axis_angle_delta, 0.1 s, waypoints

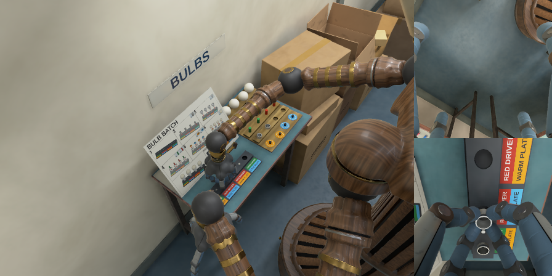R 554 262 50, 0 0 -100, -72 69 0, 19, tips 0 -19 179, 21 0 178, 0 19 179, -18 0 179. L 318 538 261, 0 0 -100, 0 -100 0, 195, tips 0 110 179, 110 0 179, 0 -110 179, -110 0 179. Base. Camera 52 723 1219, 48 -40 -78, -74 -66 -11

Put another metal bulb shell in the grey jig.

right position: 0.1 0.0 -1.0; rotation: 0.24 -0.20 -0.95 0.8; gripper: 0.5; thumb: 0.0 1.1 -0.5; index: -1.3 0.0 -0.6; middle: -0.1 -1.6 -0.9; ring: 1.5 0.0 -0.8
left position: 0.0 0.0 0.0; rotation: 0.81 -0.58 0.02 0.1
base: 0.0 0.0 0.0
